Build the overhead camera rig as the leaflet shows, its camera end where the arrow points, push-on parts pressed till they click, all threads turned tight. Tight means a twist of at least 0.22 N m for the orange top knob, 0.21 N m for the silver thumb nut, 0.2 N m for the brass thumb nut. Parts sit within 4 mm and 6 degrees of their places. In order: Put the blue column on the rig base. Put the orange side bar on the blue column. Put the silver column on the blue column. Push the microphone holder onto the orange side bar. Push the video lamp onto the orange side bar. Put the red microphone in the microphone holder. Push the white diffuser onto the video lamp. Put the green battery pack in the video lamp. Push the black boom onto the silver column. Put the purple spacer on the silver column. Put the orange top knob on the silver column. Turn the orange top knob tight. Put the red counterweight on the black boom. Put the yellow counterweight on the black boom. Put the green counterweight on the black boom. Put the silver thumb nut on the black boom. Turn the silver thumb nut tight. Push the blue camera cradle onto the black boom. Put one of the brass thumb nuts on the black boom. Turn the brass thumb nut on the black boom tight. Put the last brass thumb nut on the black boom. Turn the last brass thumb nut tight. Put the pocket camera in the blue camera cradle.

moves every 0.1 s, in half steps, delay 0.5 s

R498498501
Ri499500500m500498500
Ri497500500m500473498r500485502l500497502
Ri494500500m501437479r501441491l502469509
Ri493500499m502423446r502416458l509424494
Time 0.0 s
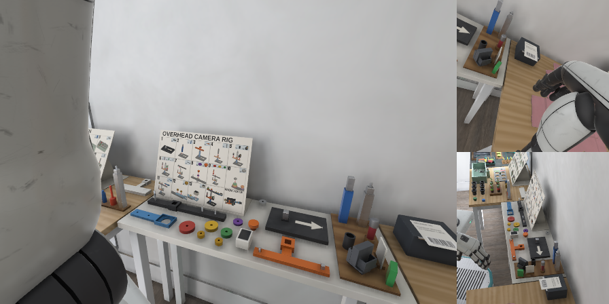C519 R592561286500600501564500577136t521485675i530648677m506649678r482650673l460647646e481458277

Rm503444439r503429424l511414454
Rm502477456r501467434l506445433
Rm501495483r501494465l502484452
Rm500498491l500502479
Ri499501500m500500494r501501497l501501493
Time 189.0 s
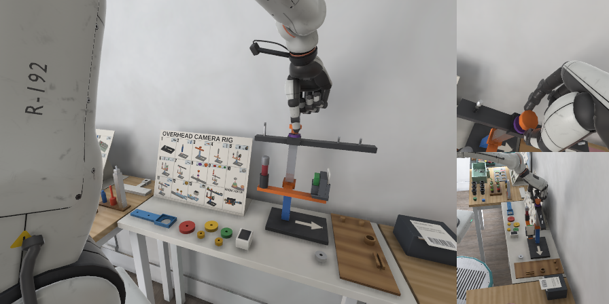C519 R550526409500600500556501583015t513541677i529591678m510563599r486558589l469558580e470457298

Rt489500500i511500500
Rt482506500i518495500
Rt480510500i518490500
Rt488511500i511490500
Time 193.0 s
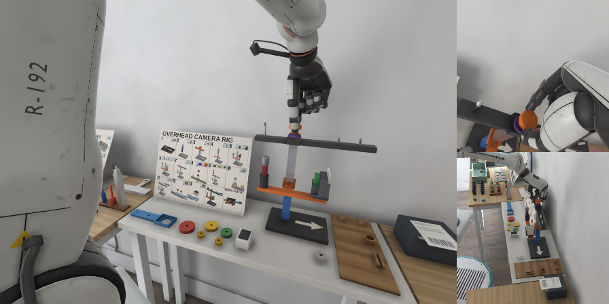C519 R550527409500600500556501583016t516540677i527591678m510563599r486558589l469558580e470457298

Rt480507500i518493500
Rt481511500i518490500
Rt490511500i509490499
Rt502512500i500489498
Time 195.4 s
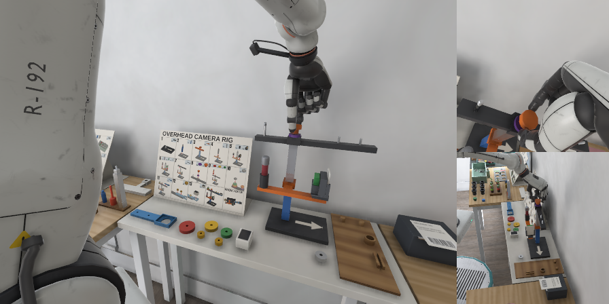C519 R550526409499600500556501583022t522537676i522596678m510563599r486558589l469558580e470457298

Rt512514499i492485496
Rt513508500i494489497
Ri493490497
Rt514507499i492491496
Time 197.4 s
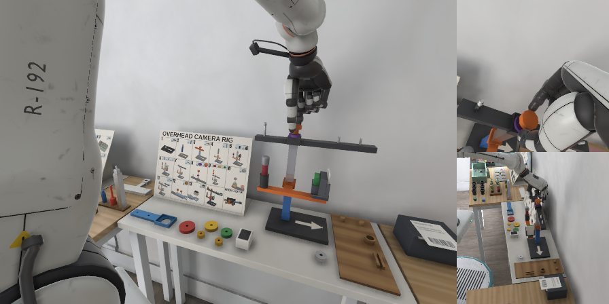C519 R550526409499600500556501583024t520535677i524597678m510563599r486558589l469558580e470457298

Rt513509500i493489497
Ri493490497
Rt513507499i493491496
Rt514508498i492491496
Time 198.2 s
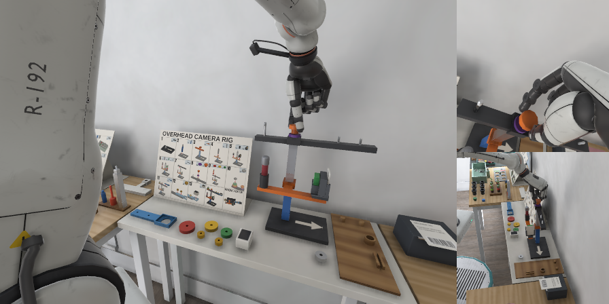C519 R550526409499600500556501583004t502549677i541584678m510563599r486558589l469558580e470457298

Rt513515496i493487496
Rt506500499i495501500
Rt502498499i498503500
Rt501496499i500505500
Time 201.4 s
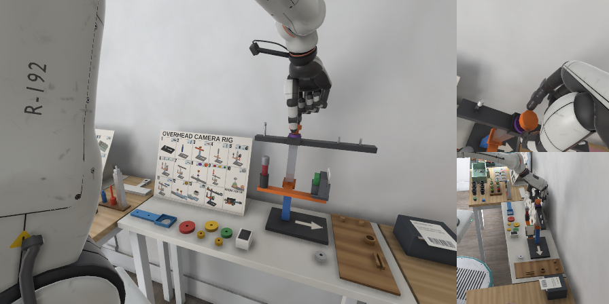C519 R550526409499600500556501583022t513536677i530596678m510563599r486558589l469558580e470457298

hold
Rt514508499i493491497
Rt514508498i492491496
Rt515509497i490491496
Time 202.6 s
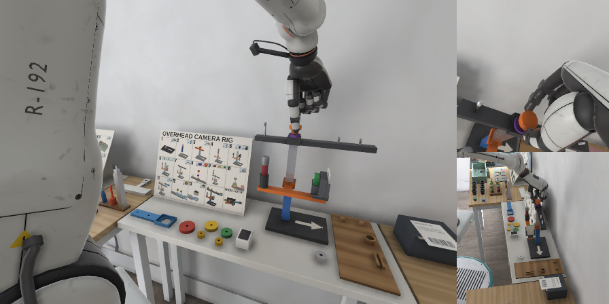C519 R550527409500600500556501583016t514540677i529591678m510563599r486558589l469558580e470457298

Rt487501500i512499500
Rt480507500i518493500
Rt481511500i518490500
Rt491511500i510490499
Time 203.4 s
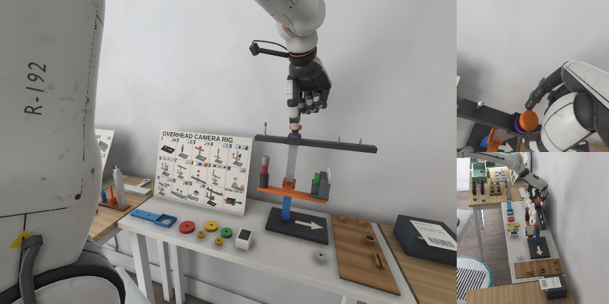C519 R550527409499600500556501583022t512536677i531596678m510563599r486558589l469558580e470457298

Rt513508499i493491496
Rt515508499i492492496
Rt515509498i491491496
Rt516510497i490490496
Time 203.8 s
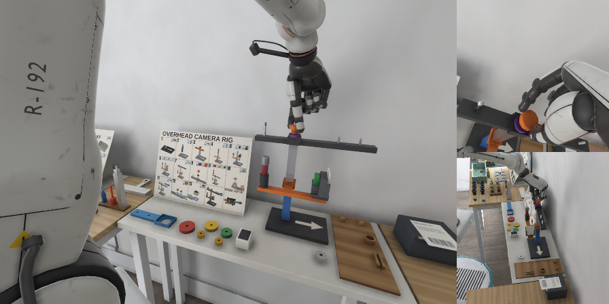C519 R550527409499600500556501583003t501549677i542583678m510563599r486558589l469558580e470457298

Rt516511496i491489495
Rt515513496i492488496
Rt513515496i494487496
Ri496486496
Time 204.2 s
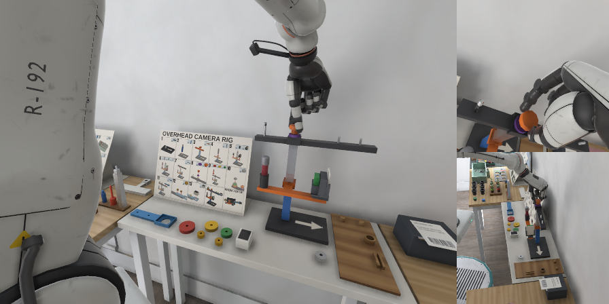C519 R550527409499600500556501583006t503546677i539585678m510563599r486558589l469558580e470457298

Rt502498500i497503500
Rt500495499i499505500
Rt497496499i502505500
Rt490499500i509501500
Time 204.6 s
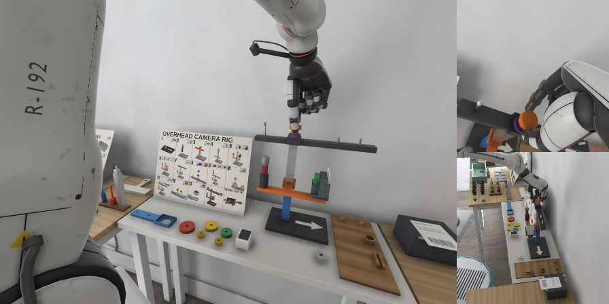C519 R550527409500600500556501583016t516540677i528591678m510563599r486558589l469558580e470457298

Rt483505500i517496500
Rt480510500i519491500
Rt486511500i513490500
Rt497511500i503489499
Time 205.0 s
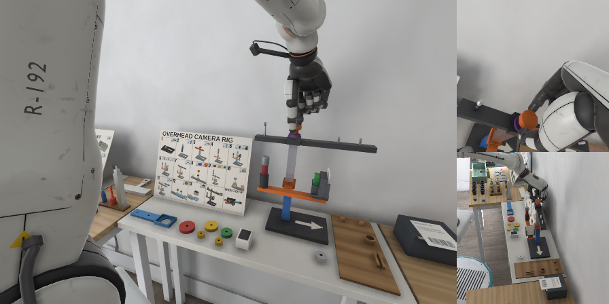C519 R550527409499600500556501583020t521538677i522595678m510563599r486558589l469558580e470457298

Rt508513499i495487497
Rt512514498i492485496
Rt512508500i493490497
Rt513508500
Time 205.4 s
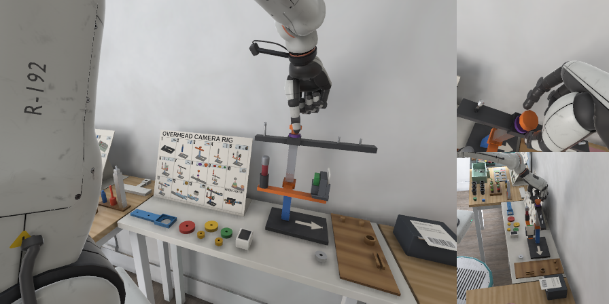C519 R550527409499600500556501583019t508538677i535594678m510563599r486558589l469558580e470457298

Rt514507499i493491496
Rt515508498i492491496
Rt516509497i490491495
Rt516511496i490490495
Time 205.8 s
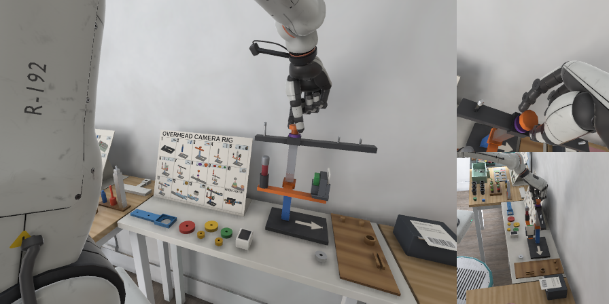C519 R550527409499600499556501583002t501549677i542583678m510563599r486558589l469558580e470457298

Rt516512496i491489496
Rt514514496i492487496
Rt512516496
Rt503499500i496501500
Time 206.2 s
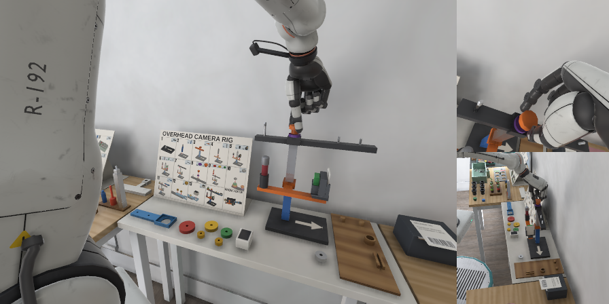C519 R550527409499600500556501583008t506545677i538586678m510563599r486558589l469558580e470457298

Rt500496499i499504500
Rt499496499i501505500
Rt494498499i507503499
Rt485502500i514498500
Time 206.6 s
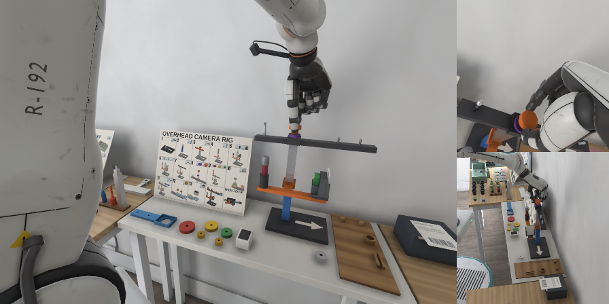C519 R550527409500600500556501583017t518540677i525592678m510563599r486558589l469558580e470457298

Rt480508500i519492500
Rt482511500i516490500
Rt493511500i507490499
Rt504513500i497488498
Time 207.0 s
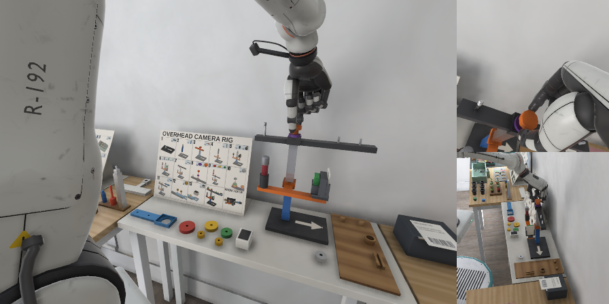C519 R550527409499600500556501583021t521537677i522595678m510563599r486558589l469558580e470457298

Rt511514499i492486497
Rt513509500
Ri494491497
R500500497t513507499i493491496
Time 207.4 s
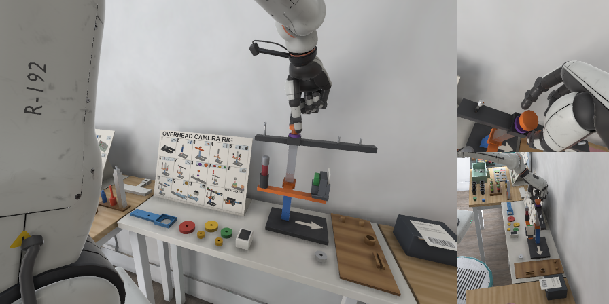C519 R550527409499600500556501583016t504540677i540592678m510563599r486558589l469558580e470457298

Rt513508498i492491496
Rt515508497i491491496
Rt515510497i490490496
Rt516512496i491489495
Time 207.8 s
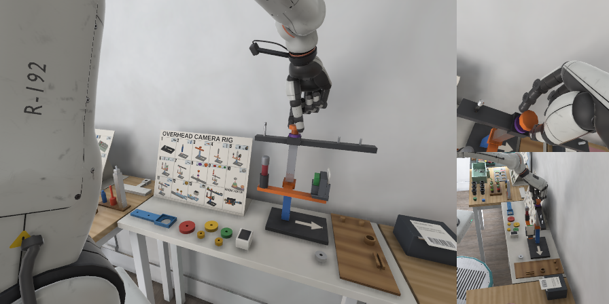C519 R550527409499600500556501583002t502550677i541583678m510563599r486558589l469558580e470457298

Rt514514496i492488496
Rt512515496i494487496
Rt505500499i495501500
Rt502497499i498503500
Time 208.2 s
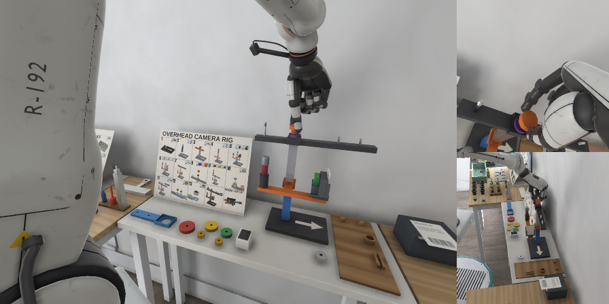C519 R550527409500600500556501583009t506545677i537587678m510563599r486558589l469558580e470457298

Rt501496499i500505500
Rt497497500i503503500
Rt489500500i511500500
Rt481506500i517495500
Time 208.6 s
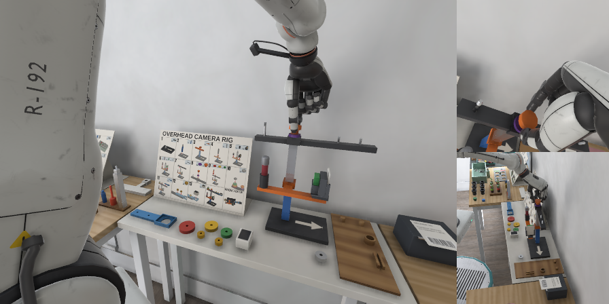C519 R550527409500600500556500583017t519540677i524592678m510563599r486558589l469558580e470457298

Rt480511500i518490500
Rt488511500i511490499
Rt500512499i502489498
Rt509514499i494487497
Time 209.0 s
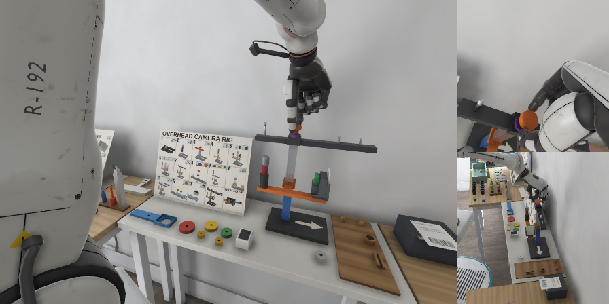C519 R550527409499600500556501583023t521536676i523596678m510563599r486558589l469558580e470457298

Rt512514499i492486497
Rt512508500i493490497
Rt513507500i493491497
Rt514507499i492491496
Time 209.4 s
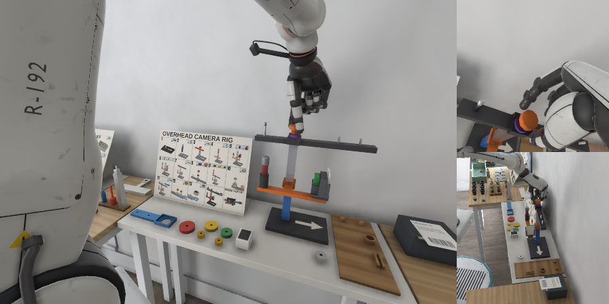C519 R550527409499600499556501583013t500542677i542589679m510563599r486558589l469558580e470457298

Rt515508498i491491496
Rt516509497i491490495
Rt516511496i491490495
Rt516513496i492488496
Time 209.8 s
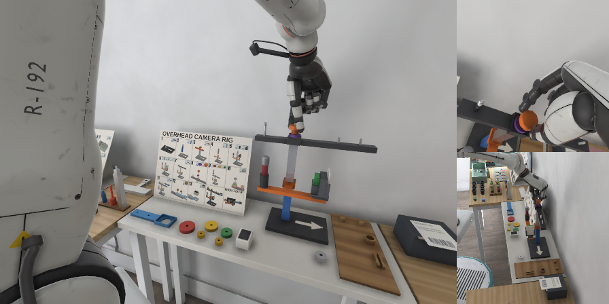C519 R550527409499600500556501583003t501549677i541583678m510563599r486558589l469558580e470457298

Rt514515496i493487496
Rt511516496
Rt503498499i497502499
Rt500495499i499505500
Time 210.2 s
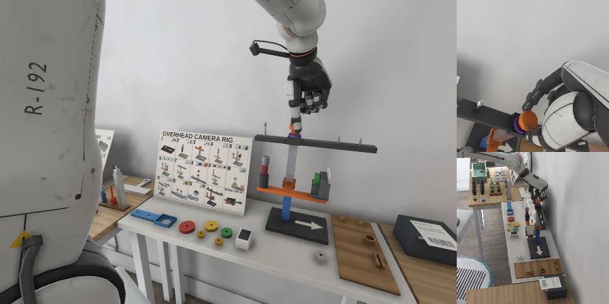C519 R550527409499600500556501583012t508543677i534589679m510563599r486558589l469558580e470457298

Rt498496499i501505500
Rt492498500i508502500
Rt484503500i516497500
Rt480509500i519491500
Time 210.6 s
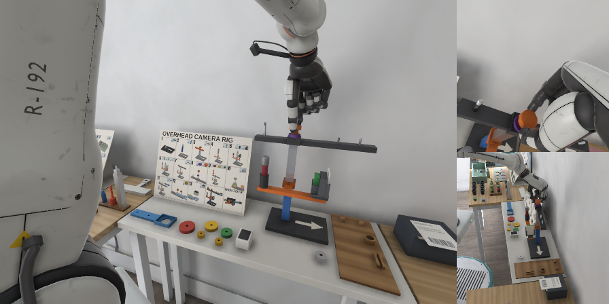C519 R550527409500600500556501583017t521540677i523592678m510563599r486558589l469558580e470457298

Rt484511500i514489500
Rt495512500i505489499
Rt505513500i496488498
Rt511514499i492486496
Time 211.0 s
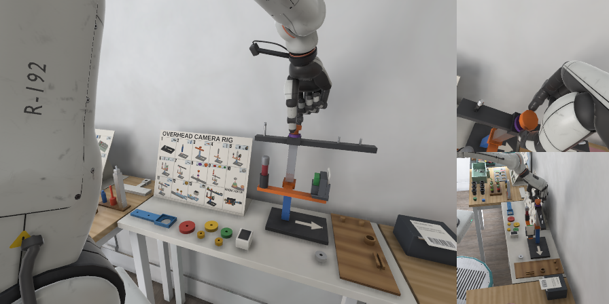C519 R550527409499600500556501583023t519536676i524597678m510563599r486558589l469558580e470457298

Rt513509500i493490497
Rt513508499
Rt514507499i493491497
Rt514508498i491491496
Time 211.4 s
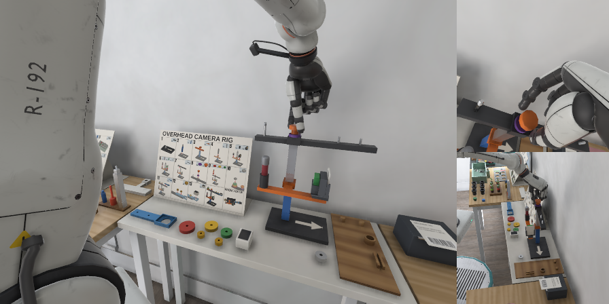C519 R550527409499600499556501583007t499546677i544586678m510563599r486558589l469558580e470457298

Rt515509497i490491495
Rt516511496i491490495
Rt515512496i491489496
Rt514514496i492487496
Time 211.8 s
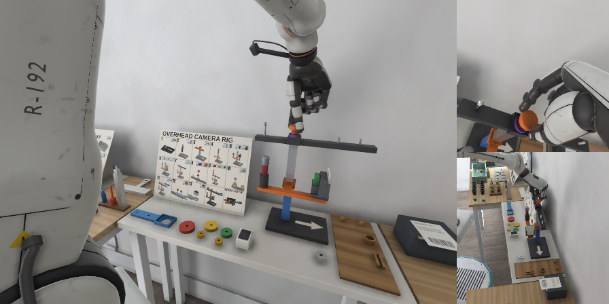C519 R550527409500600500556501583005t503548677i541584678m510563599r486558589l469558580e470457298

Rt512515496
Rt504500500i496501500
Rt501497499i499504500
Rt500496499i500505500
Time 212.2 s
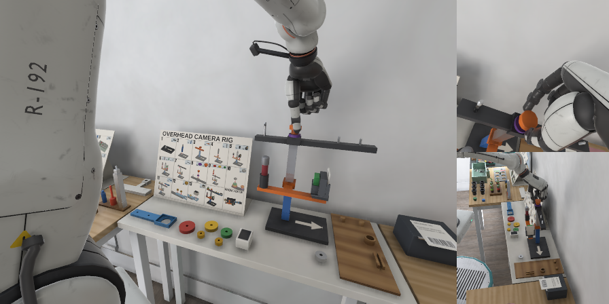C519 R550527409499600500556501583012t509542677i533589678m510563599r486558589l469558580e470457298

Rt496497500i505503500
Rt487501500i512499500
Rt480507500i518493500
Rt481511500i517490500
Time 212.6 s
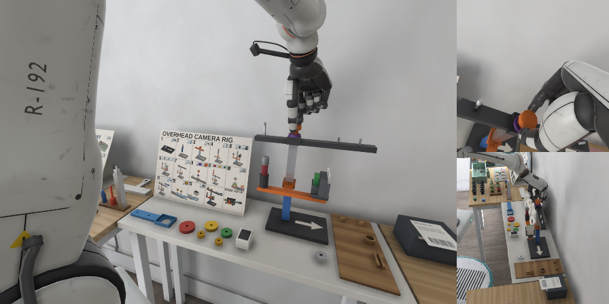C519 R550527409500600500556500583017t521539677i522592678m510563599r486558589l469558580e470457298

Rt490511500i509490499
Rt502513499i500489498
Rt510514499i493486497
Rt512513498i493486496
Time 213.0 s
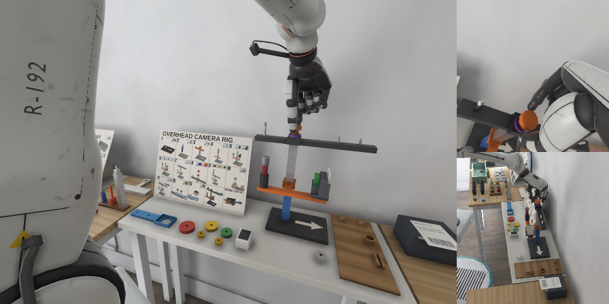C519 R550527409499600500556501583023t516535677i528596678m510563599r486558589l469558580e470457298

Rt513508500i494490497
Rt514507499i493491496
Rt514507499i491492496
Rt515508498i490491496
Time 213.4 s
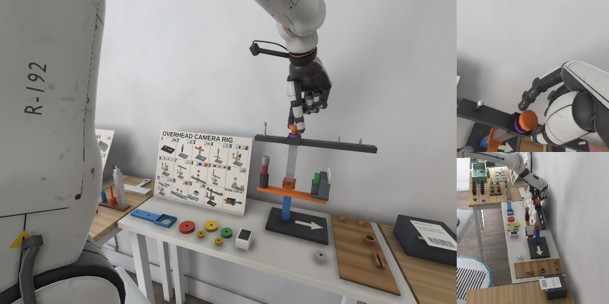C519 R550527409499600499556501583004t499548677i543584678m510563599r486558589l469558580e470457298

Rt516509497i490490496
Rt517511496i491489495
Rt516513496i492488496
Rt513515496i494487496
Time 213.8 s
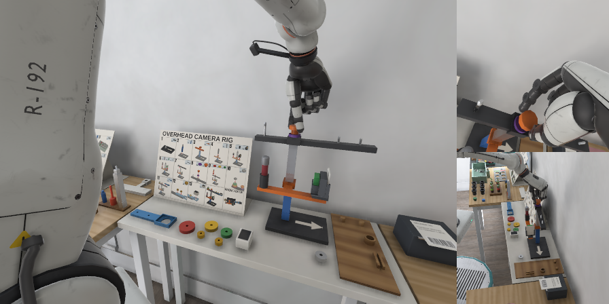C519 R550527409499600500556501583004t503548677i541584678m510563599r486558589l469558580e470457298

hold
Rt502498500i498503500
Rt500495499i499505500
Rt498496500i502505500
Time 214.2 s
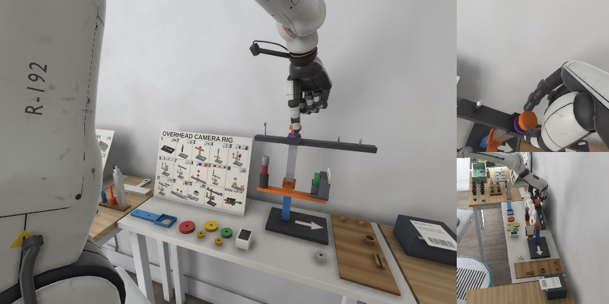C519 R550527409500600500556501583015t513541677i530590678m510563599r486558589l469558580e470457298

Rt490499500i509501500
Rt482505500i516496500
Rt480510500i519491500
Rt486511499i513490499
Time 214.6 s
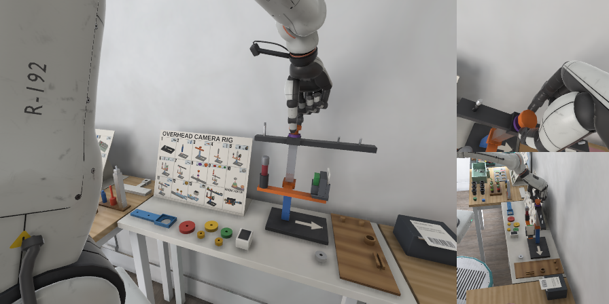C519 R550527409500600500556500583017t522539677i522593678m510563599r486558589l469558580e470457298

Rt497511500i503489499
Rt507513499i495487497
Rt512514499i492485497
Rt513508499i494490497
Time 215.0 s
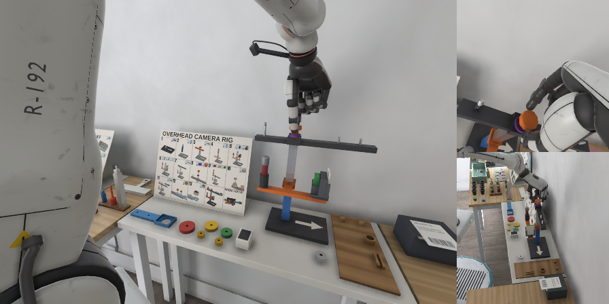C519 R550527409499600500556501583023t515536677i528596678m510563599r486558589l469558580e470457298

Ri493491497
Rt514507499i492491496
Rt514508498i491491496
Rt515509497i491491495
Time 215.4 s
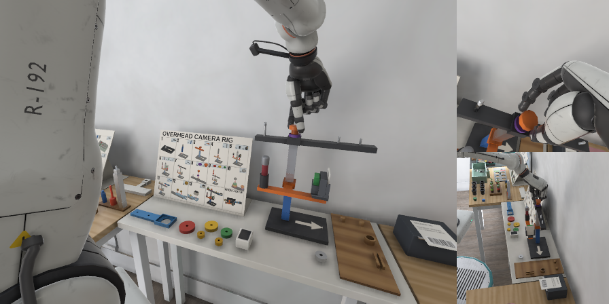C519 R550527409499600499556501583004t499548677i543584678m510563599r486558589l469558580e470457298

Rt516511496i491490495
Rt515513496i491489495
Rt514514496i492487496
Rt512515496i495486496
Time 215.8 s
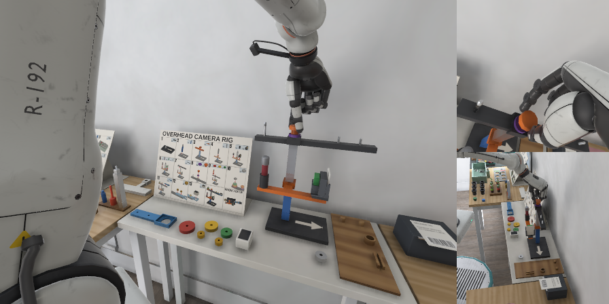C519 R550527409499600500556501583007t504546677i539585678m510563599r486558589l469558580e470457298

Rt504499499i497502500
Rt501496499i499504500
Rt499496499i500505500
Rt494498500i506502500
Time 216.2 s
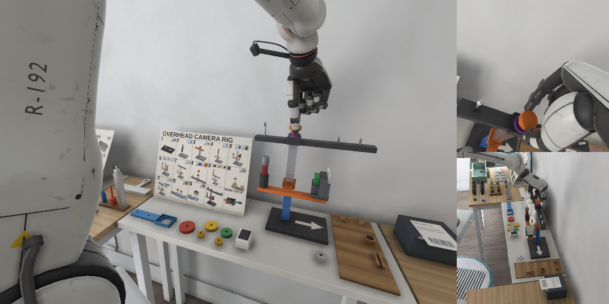C519 R550527409499600500556501583015t513541677i530590678m510563599r486558589l469558580e470457298

Rt485502500i514498500
R500500497t480508500i519492500
Rt482511500i516490500
Rt493511500i508490499
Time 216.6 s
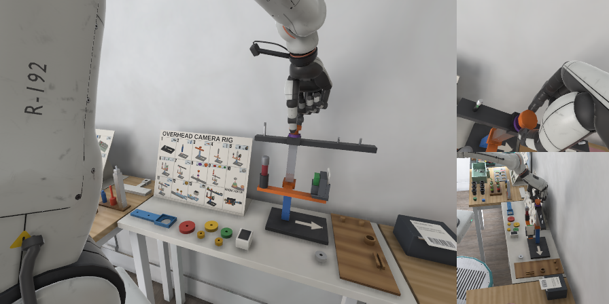C519 R550527409500600500556500583019t521538677i522593678m510563599r486558589l469558580e470457298

Rt504513500i498488498
Rt511514499i492486497
Rt513509500
Ri493490497
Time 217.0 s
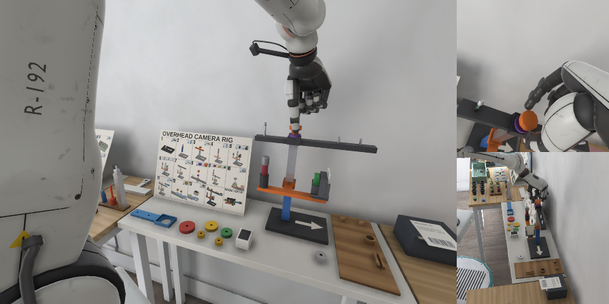C519 R550527409499600500556501583021t511537676i532595678m510563599r486558589l469558580e470457298

Rt513507499i493491496
Rt514508498i492491496
Rt516509497i491491495
Rt516510497i491490496
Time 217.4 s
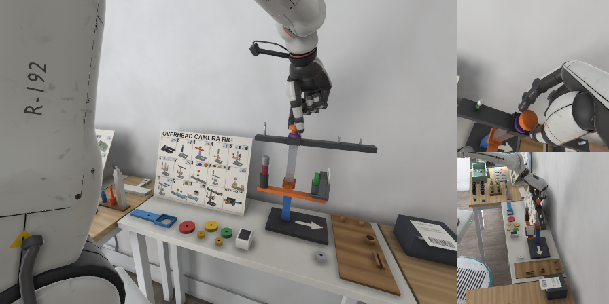C519 R550527409499600500556501583003t501549677i542583678m510563599r486558589l469558580e470457298

Rt516512496i491489495
Rt514513496i492487496
Rt512515496i494486496
Rt504500500i495501500
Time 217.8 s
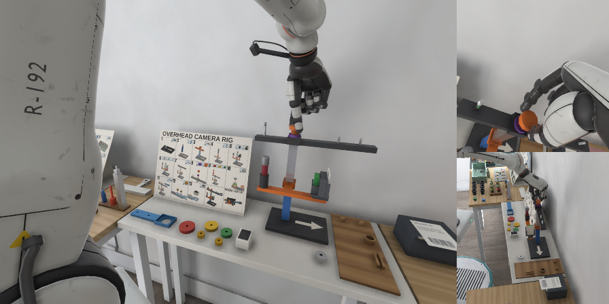C519 R550527409499600500556501583006t504547677i539586678m510563599r486558589l469558580e470457298

Rt502497500i498503500
Rt500495499i499505499
Rt497497499i503503499
R499498498t489500500i511500500
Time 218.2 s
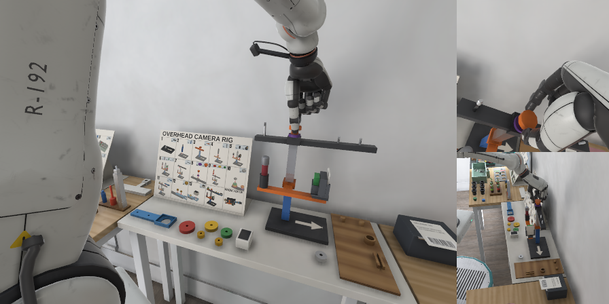C519 R550527409500600500556501583016t517540677i527591678m510563599r486558589l469558580e470457298

Rt482506500i518495500
Rt481510500i519490500
Rt488511500i511490500
Rt499512500i501489499
